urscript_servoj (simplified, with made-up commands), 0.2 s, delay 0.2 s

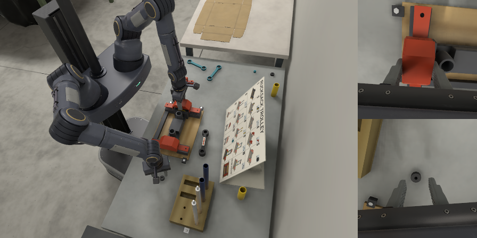R joints 27 65 22 90 113 -43 -95, 497 -242 51, -1 0 -100, -71 -71 0, 42. L joints -24 60 -23 117 -3 9 30, 380 136 88, 1 0 -100, 26 -97 0, 50. Torso joints 587. Base. Camera 905 -533 1095, -39 46 -80, 84 54 -10
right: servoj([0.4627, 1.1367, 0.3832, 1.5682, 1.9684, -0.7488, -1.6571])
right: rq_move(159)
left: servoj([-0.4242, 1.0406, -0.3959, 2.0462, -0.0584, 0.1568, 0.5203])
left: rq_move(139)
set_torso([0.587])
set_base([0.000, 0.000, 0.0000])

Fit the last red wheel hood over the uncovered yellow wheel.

right: servoj([0.4609, 1.1408, 0.3807, 1.5648, 1.9623, -0.7432, -1.6538])
left: servoj([-0.4225, 1.0388, -0.3953, 2.0465, -0.0595, 0.1582, 0.5188])
left: rq_move(162)
set_base([0.000, 0.000, -0.0001])
